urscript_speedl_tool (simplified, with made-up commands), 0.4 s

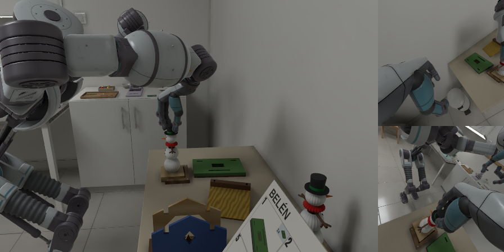R -64 324 930, -1 100 -1, -66 0 75, 21, tips 22 37 153, 34 78 154, 9 78 154. L -124 199 1230, 0 100 1, -100 0 -1, 41, tips 22 -16 147, 22 -101 148, 9 -54 93. Base. Camera 522, 0 33 94, 100 1 0

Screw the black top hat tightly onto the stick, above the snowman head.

right: speedl(in_tool([0.001, -0.001, 0.001, 0.00, 0.00, 0.22]), a=5)
right: rq_move(241)
right: set_thumb([0.000, 0.000, 0.000])
right: set_index([0.000, 0.000, 0.000])
right: set_middle([0.000, 0.000, 0.000])
left: speedl(in_tool([0.000, 0.000, 0.000, 0.00, 0.00, 0.00]), a=5)
left: rq_move(167)
left: set_thumb([0.000, 0.000, 0.000])
left: set_index([0.000, 0.000, 0.000])
left: set_middle([0.000, 0.000, 0.000])
set_base([0.000, 0.000, 0.000])
